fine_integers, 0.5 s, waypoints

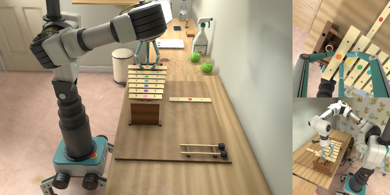R 410 78 153, 0 0 -100, -1 -100 0, 41, tips 0 -31 199, 21 13 199, -22 13 199. Base. Camera 433 -977 699, -2 82 -57, 100 3 0
40975,7808,15261,-31397,84,25,4129,0,-3097,19921,2124,1306,19854,-2169,1288,19860,0,0,0

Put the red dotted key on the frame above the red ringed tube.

48936,4087,17110,-31385,84,-98,5533,0,-3455,19922,2923,1738,19958,-2967,1719,19963,-7,10,1
